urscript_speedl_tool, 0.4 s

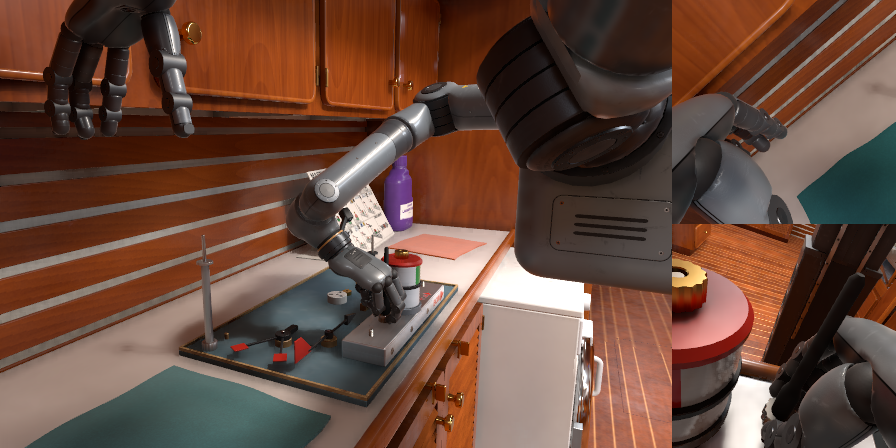R 86 325 819, 24 95 20, 74 -5 -67, 18, tips 17 30 123, 25 65 124, 6 64 123, -13 40 60. L -183 -6 446, 0 100 1, 87 0 -50, 96, tips 17 13 122, 29 -106 123, 6 -107 125, -18 -107 121. Base. Camera 390, 0 20 98, 100 1 0

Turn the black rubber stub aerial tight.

speedl(in_tool([0.001, -0.003, 0.000, -0.49, -0.07, 1.52]), a=5) # right
rq_move(205) # right
set_thumb([-0.005, -0.030, 0.007]) # right
set_index([0.001, 0.017, 0.003]) # right
set_middle([0.000, 0.013, 0.004]) # right
set_ring([0.000, 0.000, 0.000]) # right
speedl(in_tool([0.000, 0.000, 0.000, 0.00, 0.00, 0.00]), a=5) # left
rq_move(0) # left
set_thumb([0.000, 0.000, 0.000]) # left
set_index([0.000, 0.000, 0.000]) # left
set_middle([0.000, 0.000, 0.000]) # left
set_ring([0.000, 0.000, 0.000]) # left
set_base([0.000, 0.000, 0.000])
